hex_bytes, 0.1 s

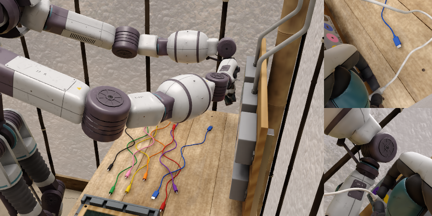R 302 606 1217, 49 68 54, 21 -70 68, 0, tips 26 43 134, 27 70 135, 9 55 79. L 328 756 1314, 39 85 35, 17 -44 88, 0, tips 24 -43 134, 27 -70 136, 9 -56 78. Base. Camera 872, 0 52 85, 100 0 0

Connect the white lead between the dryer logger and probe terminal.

7ED8018057FD80C7DAFFF8008008008008008008008008007F57FB80880081581BFFF800800800800800800800800800800800800
